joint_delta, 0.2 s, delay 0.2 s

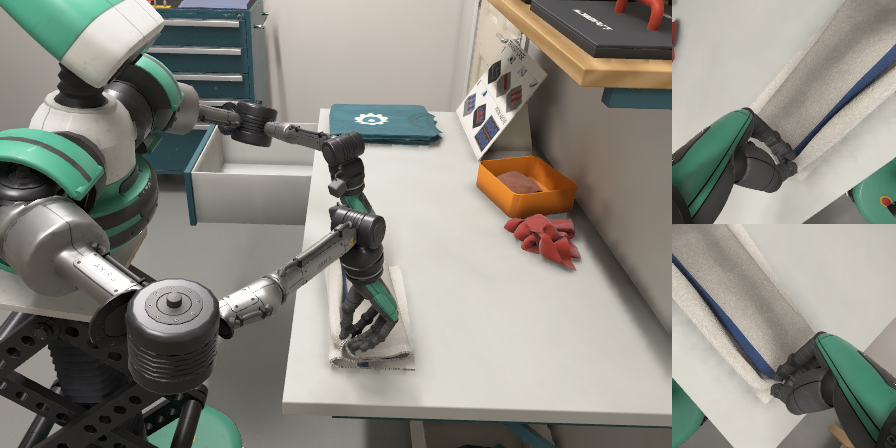R joints 87 42 -85 100 76 -80 39, 484 -119 855, -44 -14 -89, 83 30 -46, 0, tips 17 38 124, 22 53 126, 3 48 126, -12 47 121, -28 49 109. L joints 66 42 -61 106 61 -95 47, 467 132 857, -44 6 -89, -89 12 45, 0, tips 16 -36 124, 21 -51 126, 9 -51 125, -13 -47 122, -27 -49 109. Torso joints 220. Base. Camera 461 -874 1520, -1 86 -51, 100 2 2

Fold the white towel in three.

R477543496565422573537500t504541476i497472486m503486492l500500500 L467538495561427569522500t506456475i497526487m496513493r500500500l500500500 B500500500
